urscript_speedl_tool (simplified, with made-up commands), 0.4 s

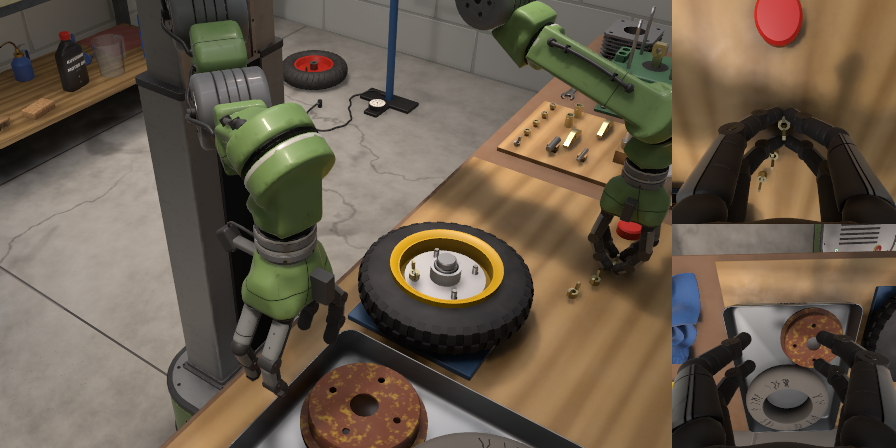R -46 588 534, 1 100 1, 58 -1 81, 72, tips 19 -44 147, 18 44 147, -18 44 147, -18 -44 147. L 442 731 859, 0 100 0, 83 0 -56, 0, tips 18 7 147, 18 -9 148, -18 -7 147, -18 8 147. Base. Camera 1566, 0 61 79, 100 0 0

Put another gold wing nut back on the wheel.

right: speedl(in_tool([0.000, 0.000, 0.000, 0.00, 0.00, 0.00]), a=5)
right: rq_move(109)
right: set_thumb([0.000, 0.000, 0.000])
right: set_index([0.000, 0.000, 0.000])
right: set_middle([0.000, 0.000, 0.000])
right: set_ring([0.000, 0.000, 0.000])
left: speedl(in_tool([0.000, 0.002, -0.080, 0.00, 0.00, 0.00]), a=5)
left: rq_move(255)
left: set_thumb([0.000, -0.011, -0.004])
left: set_index([0.000, 0.013, -0.008])
left: set_middle([0.000, 0.015, -0.007])
left: set_ring([0.000, -0.015, -0.007])
set_base([0.000, 0.000, 0.000])
